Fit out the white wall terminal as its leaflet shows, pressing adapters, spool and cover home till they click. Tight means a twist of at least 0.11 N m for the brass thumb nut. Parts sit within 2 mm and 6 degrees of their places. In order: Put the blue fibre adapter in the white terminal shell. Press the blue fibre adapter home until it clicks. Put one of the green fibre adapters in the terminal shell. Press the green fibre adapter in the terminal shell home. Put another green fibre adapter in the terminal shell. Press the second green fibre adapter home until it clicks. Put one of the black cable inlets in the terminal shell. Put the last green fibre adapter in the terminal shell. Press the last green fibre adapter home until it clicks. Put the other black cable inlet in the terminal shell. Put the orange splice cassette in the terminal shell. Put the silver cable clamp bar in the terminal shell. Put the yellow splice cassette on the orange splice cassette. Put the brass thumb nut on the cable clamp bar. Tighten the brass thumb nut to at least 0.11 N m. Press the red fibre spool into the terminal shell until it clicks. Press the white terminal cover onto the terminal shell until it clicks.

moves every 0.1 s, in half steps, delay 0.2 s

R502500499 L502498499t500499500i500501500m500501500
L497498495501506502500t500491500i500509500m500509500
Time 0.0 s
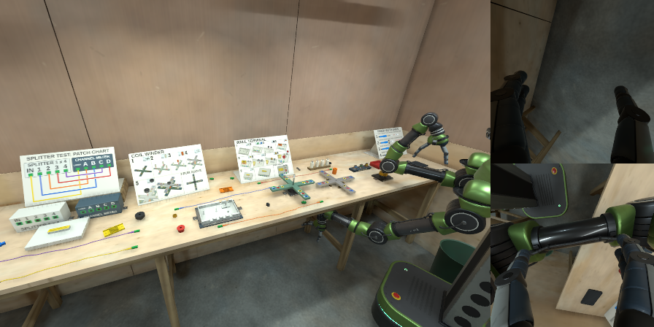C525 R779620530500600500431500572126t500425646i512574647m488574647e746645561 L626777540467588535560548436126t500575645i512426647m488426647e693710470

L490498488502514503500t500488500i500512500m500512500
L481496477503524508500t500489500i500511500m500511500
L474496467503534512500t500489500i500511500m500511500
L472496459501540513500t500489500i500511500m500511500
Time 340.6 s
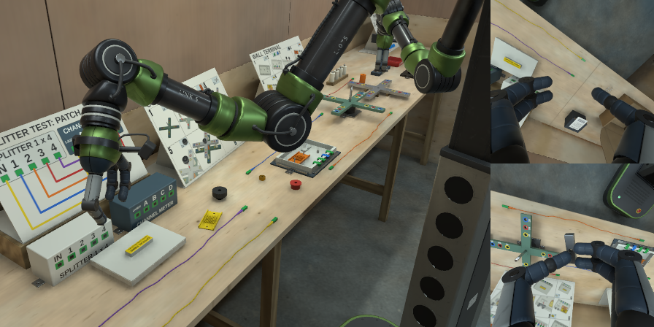C529 R625632678500600500475500403003t500490629i512510631m488510631e642607584 L444615414500600500491500400054t500536634i512465635m488465636e519595465

B496557483
B496559483
B495561482
B495563481
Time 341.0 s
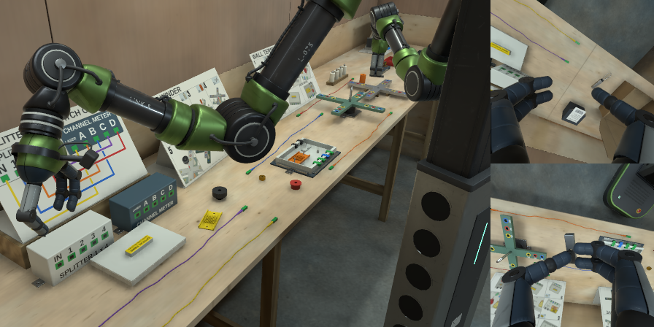C529 R617633661500600500470500404003t500490629i512510631m488510631e629607567 L423615406500600499486499401054t500536634i512465635m488465636e501595454

B495563481
B495562482
B495560483
B496557483
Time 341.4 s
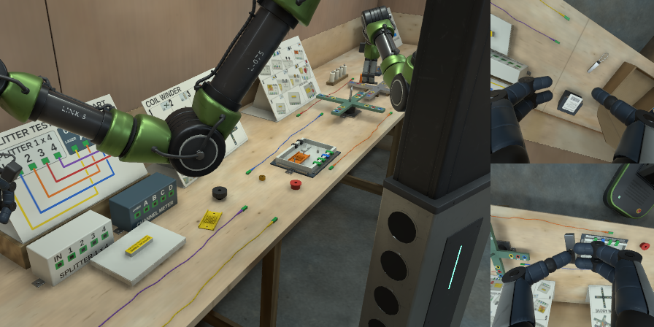C529 R605632638501600500464500407003t500490629i512510631m488510631e610607542 L395615396500600500480500402054t500536634i512465635m488465636e474595438

B496553484
B496549485
B497544487
B497537489
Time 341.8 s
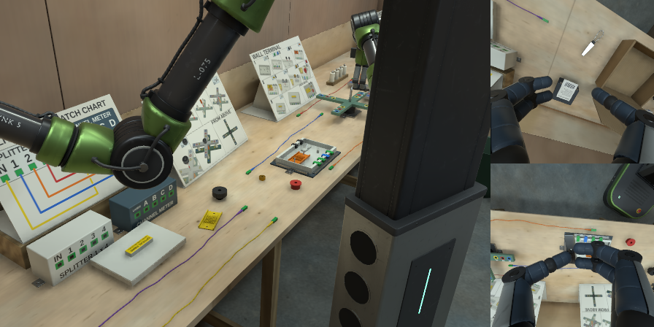C529 R596632624501600500460500408003t500490629i512510631m488510631e598607529 L376615391500600500476500403054t500536634i512465635m488465636e459595430

B497531491
B498524493
B499516495
B499508497
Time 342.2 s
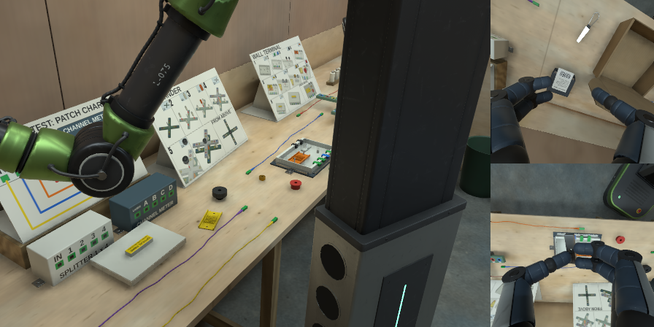C529 R588632612501600500457500410003t500490629i512510631m488510631e586607516 L361615387500600500472500404054t500536634i512465635m488465636e443595423

hold
hold
hold
hold
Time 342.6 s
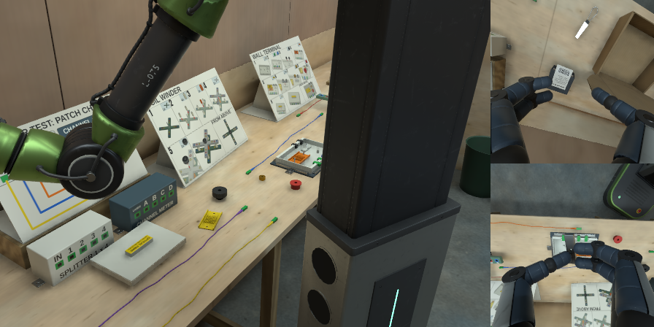C529 R588633611500600500457500410003t500490629i512510631m488510631e585607515 L359615387500600500472500404054t500536634i512465635m488465636e441595422

hold
R492504498500498500500 L510514518503494502500
R482510499500496500500 L524528542506488501500
R472520500500494500500 L540546573510482503500
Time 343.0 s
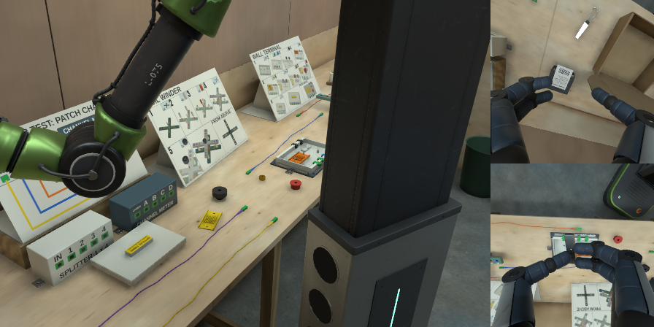C529 R588633611500600500457500410003t500490629i512510631m488510631e585607515 L359615387500600500472500404054t500536634i512465635m488465636e441595422

R464526502500492500500 L550556592511476504500
R460528502500490500500 L555566603513472505500
R458528501500490500500 L556570605516472505500
R454528498499490502500 L556570605516472505500
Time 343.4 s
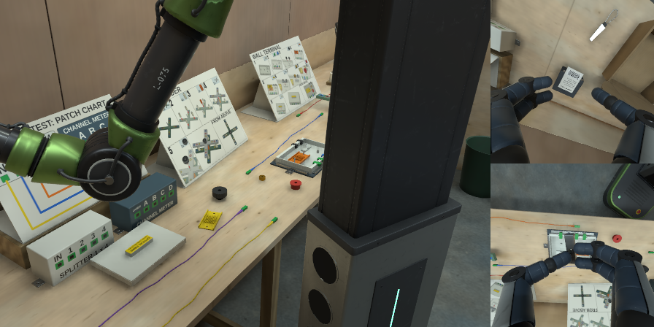C529 R582636611501600500461500408003t500490629i512510631m488510631e583607514 L366624401497600505484505401054t500536634i512465635m488465636e450600427

R454528498501490503500 L558572606516472505500
R453526500502490501500 L558570606516470505500
R456528499502490501500 L558570606516470505500
R455528501500490500500 L559568607516472505500
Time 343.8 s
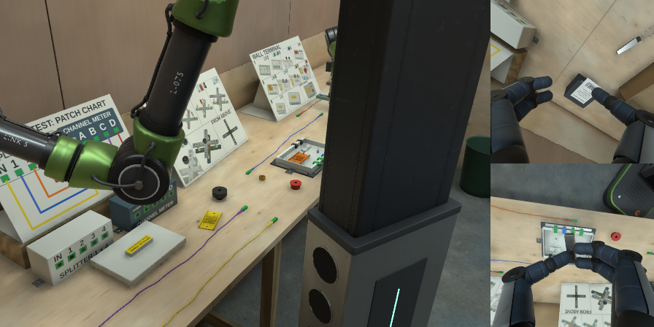C529 R574641611500600500466500406003t500490629i512510631m488510631e582607513 L375636419492599513500513401054t500536634i512465635m488465636e461605433

R455528501500490500500 L559570607516472505500
R453528500500490500500 L559570607519472504500
R453528500501490503500 L559568607519470504500
R454528498501490503500 L559566607517470503500
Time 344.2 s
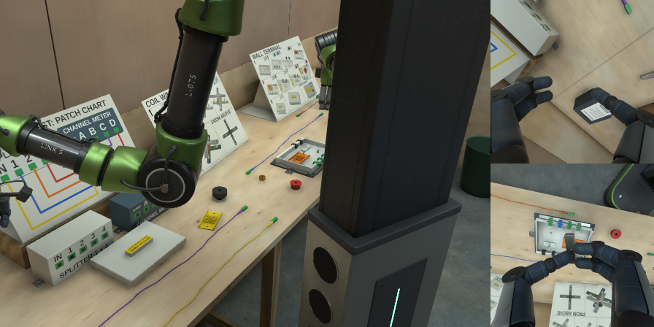C529 R567645612501600500471500404003t500490629i512510631m488510631e581607513 L383647435487597519514520403054t500536634i512465635m488465636e470608435

R454526498502490501500 L561564608517470503500
R454528498500490500500 L561562609515470502500
R453528500500490500500 L566560609515468502500
R452528499500488500500 L567558610514468499500
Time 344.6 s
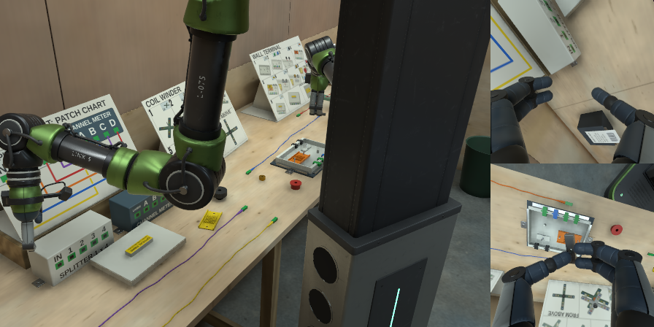C529 R558651612500600500477500403003t500490629i512510631m488510631e579607513 L393659456481595525532531410054t500536634i512465635m488465636e482610436

R452528499500488500500 L569554611513468498500
R452528499502490501500 L572548610514466497500
R453528497501490503500 L577542609512466495500
R452528499501490503500 L585536607511464493500
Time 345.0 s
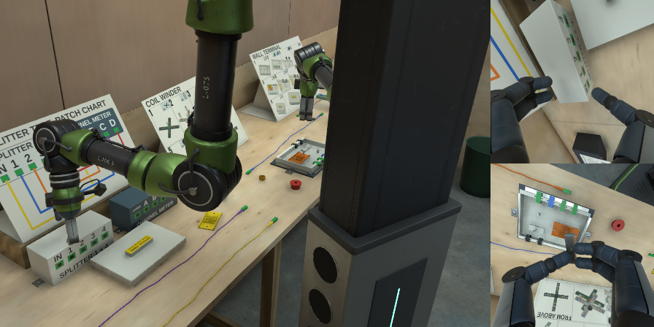C529 R550656612501600500483500401003t500490629i512510631m488510631e577607514 L404668475476593527548536420054t500536634i512465635m488465636e487610436

R452528499500490500500 L592530604510464492500
R452528499500490500500 L599522599508464491500
R453528497500490500500 L604516595506464490500
R453528497502488501500 L611510587505466487500
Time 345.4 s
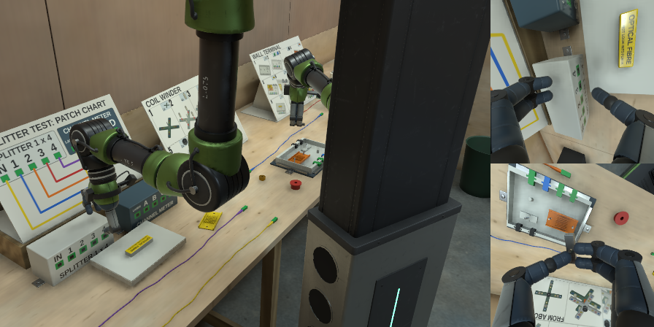C529 R542661612501600500489500401003t500490629i512510631m488510631e575606515 L419674492473593526565538434054t500536634i512465635m488465636e489610435

R453528497502490501500 L615508580503466483500
R452528499502490501500 L618508575500466481500
R452528499500490500500 L622510573495468476500
R450528498499488502500 L621514570491468472500
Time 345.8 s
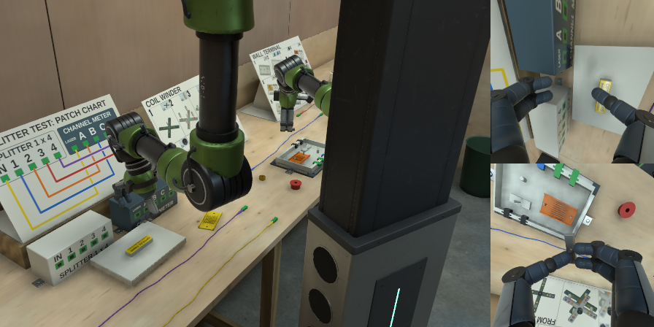C529 R534666612500600500495500400003t500490629i512510631m488510631e572605517 L437676506475594522579533449054t500536634i512465635m488465636e490610435

R449528500499488502500 L617516570487470467500
R450528498502488501500 L610520565484472465500
R450528498502490501500t500503499i500496498m500498499 L605524562482474464500
R453526497502490501500 L599534557480476463500
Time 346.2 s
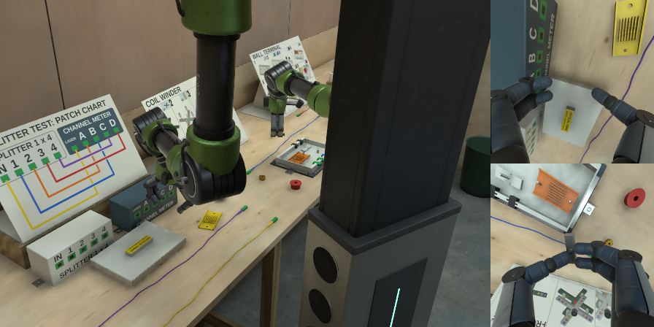C529 R525671612500600500502500400003t500490629i512510631m488510631e569603520 L457679517488599511591516462054t500536634i512465635m488465636e487610441

R455524497500490500500 L594542553481478461500
R464520497500492500500 L577540543483480466500
R473514498500494500500 L558532532488484474500
R483508497 L534520518
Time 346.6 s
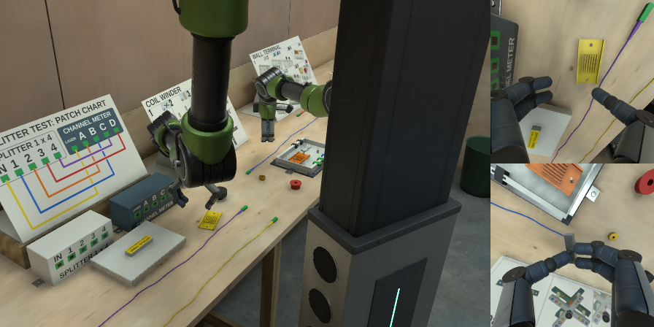C529 R519675612500600500507500400003t500490629i512510631m488510631e566602522 L471685525505600501596495473054t500536634i512465635m488465636e484608450

R492502498 L516508507498496492500
hold
hold
hold
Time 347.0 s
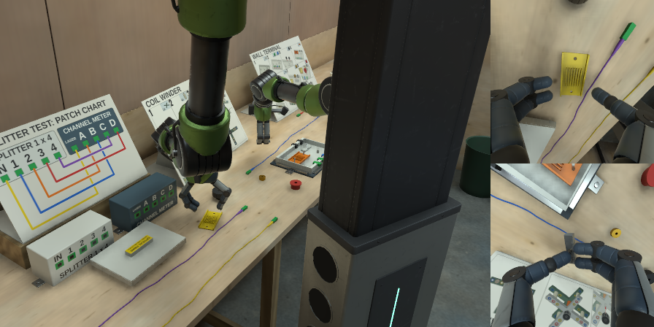C529 R516676612500600500509500400003t500490630i512510631m488510631e564601524 L477688528514599496597486479054t500536634i512465635m488465636e482607457

hold
hold
hold
L498500499
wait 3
L503510499
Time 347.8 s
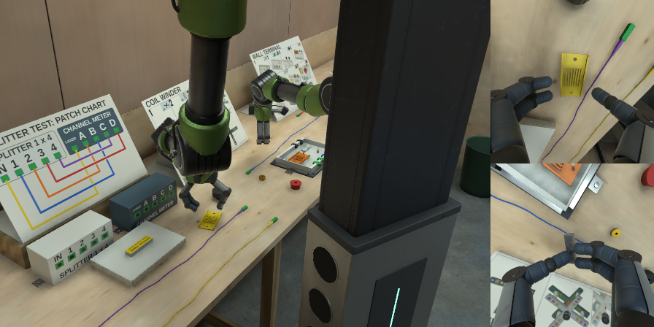C529 R516676612500600500509500400003t500490630i512510631m488510631e564601524 L477688528514599497597485479054t500536634i512465635m488465636e482607457

L507522500500502500500
L510532499
L509534496500504500500
L507532497
L504530498t500499499i500501500m500500499
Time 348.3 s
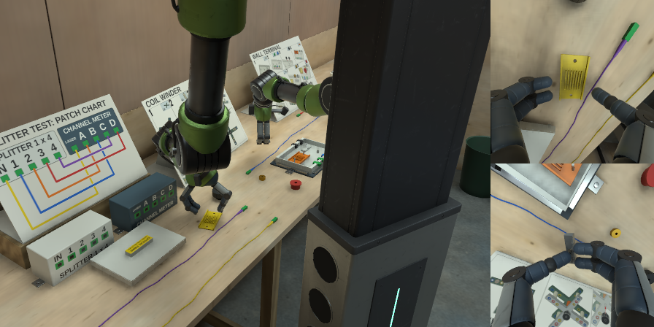C529 R516676612500600500509500400003t500490630i512510631m488510631e564601524 L478692528514599496596485478054t500536634i512465635m488465636e481606459

Rt500504497i500497498 L501524498t500497500i500502500m500501500
L501518498t500497496i500503496m500503496
L501514498t500499500i500501500m500501500
L501510498t500497499i500502500m500502500
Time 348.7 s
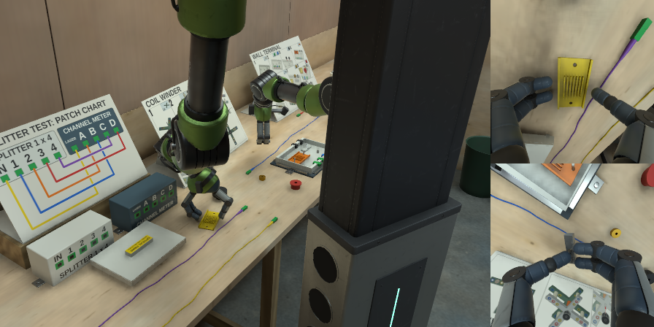C529 R516676612500600500509500400003t500490629i512510631m488510631e564601524 L479696528514599496596485477053t500535634i512465635m488465635e481605461

Lt500494498i500504499m500504499
Lt500496497i500502499m500501499
L502506497501500498500t500497498i500502499m500502499
L502504497t500493496i500507497m500507497
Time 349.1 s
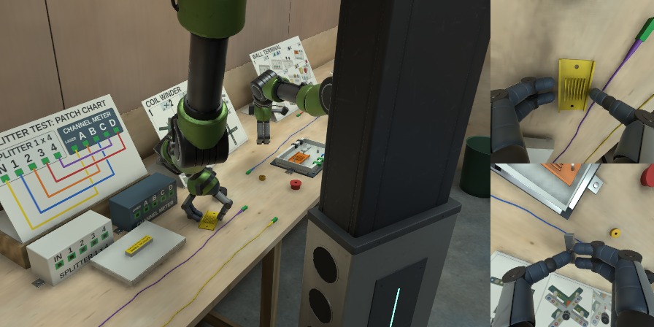C529 R516676612500600500509500400003t500490629i512510631m488510631e564601524 L478698528514599497596486477045t500531632i512469633m488469633e480605462

hold
Li500506498
L502500497t500495498m500504499
hold
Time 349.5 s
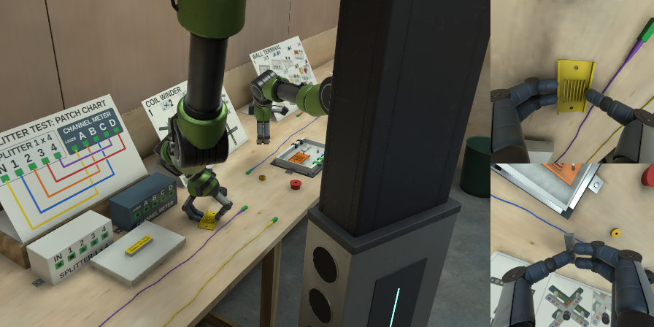C529 R516676612500600500509500400003t500490629i512510631m488510631e564601524 L478699528514599497596486477036t500526628i512474630m488473630e480605462

L501496498
L501490498
L501482498
L501476498
L501468498
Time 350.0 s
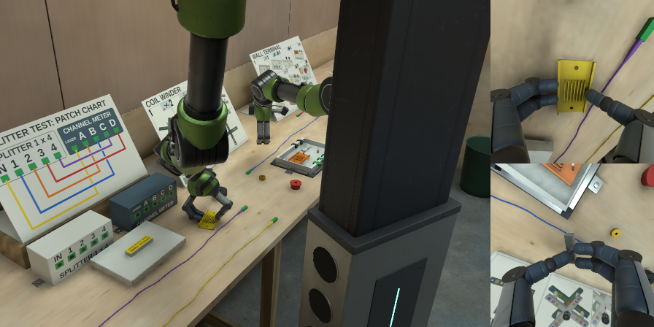C529 R516676612500600500509500400003t500490629i512510631m488510631e564601524 L479698528514599497596485477035t500526628i512474630m488474630e480605462

L501462498
L501454498
L501450498
L501450498
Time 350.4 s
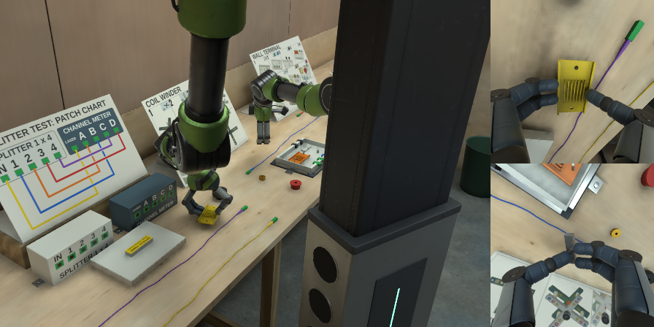C529 R516676612500600500509500400003t500490629i512510631m488510631e564601524 L479692528514599497596486477035t500526629i512474630m488474630e482606459

L501454498
L501468498
hold
hold
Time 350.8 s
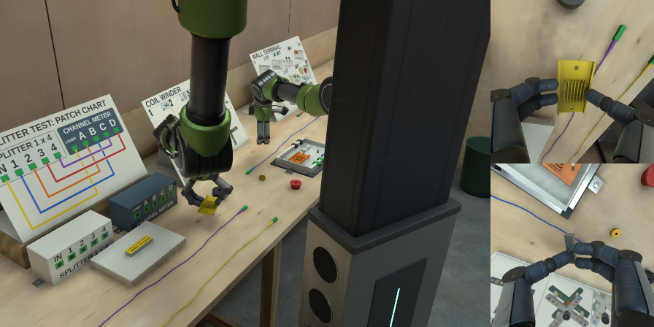C529 R516676612500600500509500400003t500490629i512510631m488510631e564601524 L479685528514599497596486477035t500526629i512474630m488474630e482607456

hold
hold
B500498501
B500494503
B500487506
